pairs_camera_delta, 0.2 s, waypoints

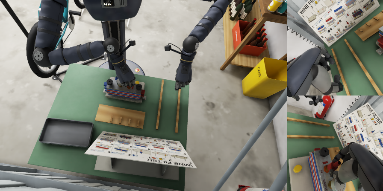R -77 -66 917, -5 44 90, 61 73 -32, 7, tips 13 31 124, 17 62 125, 7 45 63, -10 43 56, -22 42 51. L 174 -62 935, -7 44 90, 14 -89 44, 18, tips 17 -24 106, 17 -70 108, 7 -44 74, -10 -40 66, -21 -39 60. Camera 1751, 8 -43 -90

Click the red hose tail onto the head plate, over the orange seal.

R: position x=-1 y=+3 z=+5 rotation rx=+0.2 ry=+1.6 rz=-0.8 grip=-7 thumb thumb_x=+6 thumb_y=+32 thumb_z=-14 index index_x=+4 index_y=-31 index_z=-16 middle middle_x=+0 middle_y=+0 middle_z=+0 ring ring_x=+0 ring_y=+0 ring_z=+0 little little_x=+0 little_y=+0 little_z=+0 | L: position x=+0 y=+0 z=+0 grip=+1 thumb thumb_x=+0 thumb_y=+0 thumb_z=+0 index index_x=+0 index_y=-1 index_z=+0 middle middle_x=+0 middle_y=+0 middle_z=+0 ring ring_x=+0 ring_y=+0 ring_z=+0 little little_x=+0 little_y=+0 little_z=+0
